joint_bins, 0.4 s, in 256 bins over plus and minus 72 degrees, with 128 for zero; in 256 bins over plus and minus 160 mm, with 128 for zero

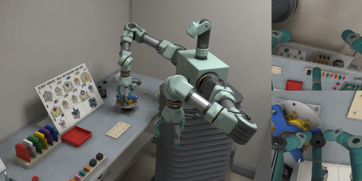R joints 117 47 -125 129 -107 80 -151, 384 -224 127, 0 0 -100, 91 41 0, 23, tips 0 -18 147, 18 10 146, -17 10 146. L joints 107 78 -78 124 -128 144 82, 327 392 268, 0 0 -100, 1 100 0, 92, tips 0 54 147, 47 -27 147, -46 -27 146. Torso joints 337. Base. Camera 731 1304 1004, -23 -85 -47, -97 25 1

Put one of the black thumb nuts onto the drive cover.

127 128 128 128 127 127 129 15 128 128 128 128 128 128 127 127 128 128 128 128 128 128 128 128 165 128 128 128 128 128 128 128 128 128 128 128 128 128
